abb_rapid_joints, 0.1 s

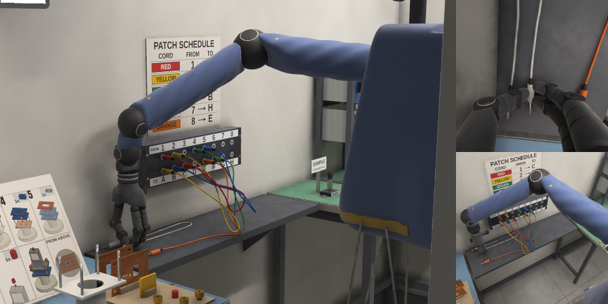R joints 99 -8 -125 71 -58 20 -12, 822 210 842, 0 0 -100, -100 -6 0, 5, tips 0 -16 176, 15 10 177, -15 11 177. Torso joints 722. Base. Camera -635 1636 1481, 60 -78 -18, -79 -61 0
MoveAbsJ [99.4,-8.1,-125.2,70.5,-57.6,20.1,-11.7], vmax, fine, tool0;
g_MoveTo 4.5;
Set_thumb [0.0,-16.4,176.1];
Set_index [15.2,10.3,177.4];
Set_middle [-15.2,11.0,177.2];
Set_torso [722.5];
Set_base [0.0,0.0,0.0];

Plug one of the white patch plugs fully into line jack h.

MoveAbsJ [100.1,-7.6,-124.4,72.1,-58.2,20.0,-10.9], vmax, fine, tool0;
g_MoveTo 0.0;
Set_thumb [0.0,14.8,159.6];
Set_index [15.2,-12.8,165.2];
Set_middle [-15.2,-11.0,166.1];
